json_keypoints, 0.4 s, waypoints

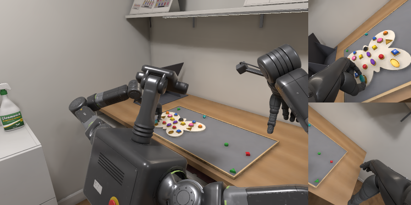R 435 -275 245, 0 0 -100, 100 0 0, 96, tips 15 -12 123, 21 106 124, 4 106 125, -13 107 122, -28 104 102. L 448 330 46, 0 0 -100, -100 -7 0, 13, tips 15 -27 124, 16 -65 125, 7 -44 64, -10 -41 58, -22 -41 52. Base. Camera -215 -515 561, 58 73 -36, 77 -63 -6
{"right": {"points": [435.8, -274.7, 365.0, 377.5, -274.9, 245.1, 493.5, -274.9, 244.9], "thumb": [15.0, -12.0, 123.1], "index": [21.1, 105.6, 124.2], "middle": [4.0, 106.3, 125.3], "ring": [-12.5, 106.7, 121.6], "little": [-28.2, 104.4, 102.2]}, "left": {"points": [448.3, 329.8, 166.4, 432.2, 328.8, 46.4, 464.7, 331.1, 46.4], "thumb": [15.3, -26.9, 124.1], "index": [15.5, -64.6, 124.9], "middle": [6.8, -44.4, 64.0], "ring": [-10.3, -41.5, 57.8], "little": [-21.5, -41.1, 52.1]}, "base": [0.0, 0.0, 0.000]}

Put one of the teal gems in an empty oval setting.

{"right": {"points": [435.9, -274.8, 364.9, 377.6, -274.9, 245.1, 493.6, -274.9, 244.8]}, "left": {"points": [449.2, 330.2, 164.6, 439.2, 330.3, 44.6, 459.2, 330.4, 44.6], "thumb": [15.9, -33.3, 122.5], "index": [16.4, -58.1, 123.2], "middle": [6.8, -44.4, 63.9], "ring": [-10.5, -41.6, 57.7], "little": [-21.1, -41.1, 52.0]}}
